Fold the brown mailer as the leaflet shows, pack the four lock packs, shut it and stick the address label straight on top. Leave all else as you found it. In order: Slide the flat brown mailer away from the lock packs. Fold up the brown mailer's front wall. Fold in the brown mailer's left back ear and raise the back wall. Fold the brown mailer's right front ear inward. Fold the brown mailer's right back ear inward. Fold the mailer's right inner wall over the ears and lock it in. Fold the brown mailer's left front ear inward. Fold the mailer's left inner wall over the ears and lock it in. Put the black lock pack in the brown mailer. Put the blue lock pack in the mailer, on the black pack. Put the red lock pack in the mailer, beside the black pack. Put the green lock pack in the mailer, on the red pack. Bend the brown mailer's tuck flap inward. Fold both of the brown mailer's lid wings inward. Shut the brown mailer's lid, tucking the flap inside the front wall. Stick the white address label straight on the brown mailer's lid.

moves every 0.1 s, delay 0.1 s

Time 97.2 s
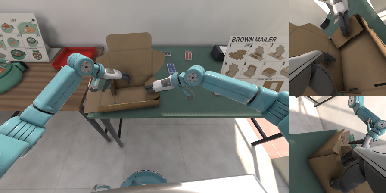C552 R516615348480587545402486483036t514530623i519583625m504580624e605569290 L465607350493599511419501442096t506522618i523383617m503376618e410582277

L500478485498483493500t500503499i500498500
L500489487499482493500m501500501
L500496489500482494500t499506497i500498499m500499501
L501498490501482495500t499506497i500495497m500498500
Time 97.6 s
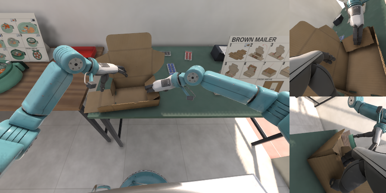C552 R516615348480587545402486483036t513530623i519582625m504580624e605569290 L465598344500600509436507423096t506520619i523380617m504376620e407585273

L502499491501482496500i500496498m500498500
L502500492501481497500m500497499
L501500493502481497500i500498499
L501500493502481498500i500498499m500497499
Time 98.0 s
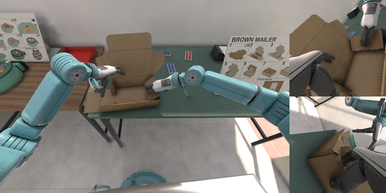C552 R516615348480587545402486483036t513530623i519582625m504580624e605569289 L465598340503599511460512409096t505524617i523376615m504373619e409589269

L501500494502482498500
L502501494503482499500m500498500
L502502495503481500500m500498500
L501503495503481500500i501499499m500498500
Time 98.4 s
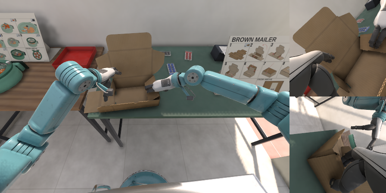C552 R516615348480587545402486483036t513530623i519582625m504580624e605569289 L465598338502599516487516402096t505524617i523374614m504370619e414593267

L501504496503481500500
L501504496503481501500i500498499
L501505497503481501500i500496497
L501506497503481501500i500497498
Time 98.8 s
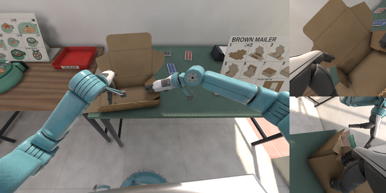C552 R516615348480587545402486483036t513530623i519582625m504580624e605569290 L466599336497598521514521403096t505524617i524374614m504368619e421597267

L501506497502481501500i500501500
Rt497508498 L501504498502486501500
L500502499501493501500i500501501
Li500500501
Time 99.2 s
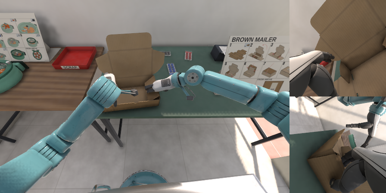C552 R516615348480587545402486483036t513530623i519582625m504580624e605569289 L466601335491597523536524410096t505524617i524374613m504368619e427598267

L500501501i500500501
hold
Rt498506499i502489499 L501502500
R498504499499499499500t499502500i501496500 L501508499i500498498
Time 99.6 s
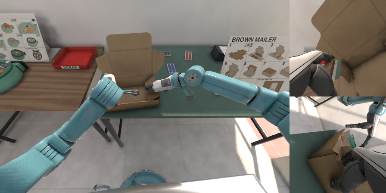C552 R516615348480587545402486483036t513530623i519582625m504580624e605569289 L465601335491597523536524410096t505524617i524375614m504368619e427598267

R495500500t500499500i500501500m500501500 L501515497499501500500
R492497501499499500500t500499500i500502500m500502500 L501520496498502499500i500496497
R490494502500499501500t500500499i500502500 L500520496e493504490
R493495502m500501500 L500518497
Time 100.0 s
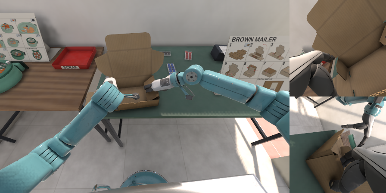C553 R514615348479587544403485483040t513527623i519584625m504581624e604569290 L466606334491597521535523409096t505524617i523375614m504368619e426600264

Rm500498500 L500514498
Rm500496500 L500510497
Rm500496500 L500507495
L501504494
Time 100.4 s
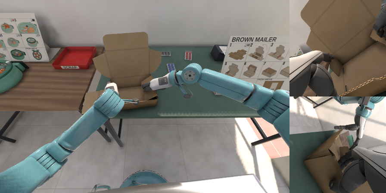C553 R512613348478587544403485482041t513526623i519586625m504580624e603569291 L466613332492597521535523409096t505524617i524373613m504368619e424602260

Rt500502500i500498500m500498500 L501504494
Rm500497500 L501505495
L501505496
Rt500503500 L501504497
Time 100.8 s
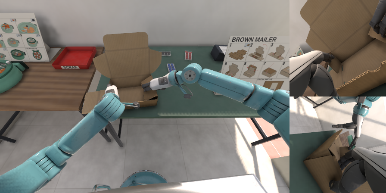C553 R512613348478587544403485482041t513526623i519585625m504579625e603569291 L466615330492597521535523409096t505524617i524373613m504368619e424603259

Rm500497499 L500503499
L500502500
Rt500503499m500497499
hold
